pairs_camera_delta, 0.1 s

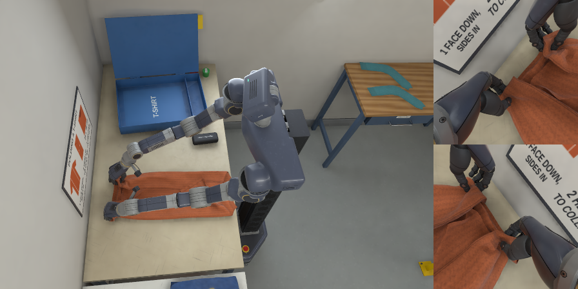R -506 193 1772, -9 52 85, -88 37 -31, 1, tips 17 45 121, 20 61 125, 4 61 125, -12 57 122, -28 57 109. L -500 339 1679, -12 53 84, 96 29 -5, 3, tips 17 -44 121, 21 -61 125, 4 -61 124, -13 -57 122, -28 -58 109. Base. Camera 2462, 10 -53 -84

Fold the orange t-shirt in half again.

R: position x=+6 y=-8 z=-11 rotation rx=-0.7 ry=-1.2 rz=+0.7 grip=-1 thumb thumb_x=+1 thumb_y=+20 thumb_z=-10 index index_x=+0 index_y=-18 index_z=-7 middle middle_x=+1 middle_y=-8 middle_z=-3 ring ring_x=-1 ring_y=-1 ring_z=-1 little little_x=+0 little_y=+0 little_z=+0 | L: position x=+8 y=-6 z=-10 rotation rx=-0.5 ry=-0.4 rz=+0.2 grip=-3 thumb thumb_x=+1 thumb_y=-21 thumb_z=-10 index index_x=-1 index_y=+18 index_z=-7 middle middle_x=+0 middle_y=+6 middle_z=-3 ring ring_x=+0 ring_y=+1 ring_z=+0 little little_x=+0 little_y=+0 little_z=+0 | base forward=+0 left=+0 turn_left=+0.0
